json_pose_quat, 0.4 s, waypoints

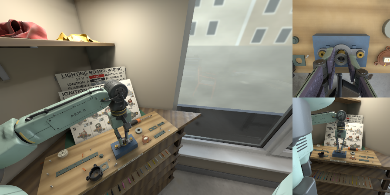R 575 -105 95, 0 0 -100, 10 -99 0, 22. Base. Camera 236 -44 483, 77 -43 -47, -48 -87 0
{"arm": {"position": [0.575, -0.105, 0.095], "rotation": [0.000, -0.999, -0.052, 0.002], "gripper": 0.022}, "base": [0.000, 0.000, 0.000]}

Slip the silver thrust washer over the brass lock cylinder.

{"arm": {"position": [0.575, -0.105, 0.093], "rotation": [0.000, -0.999, -0.053, 0.002], "gripper": 0.019}}
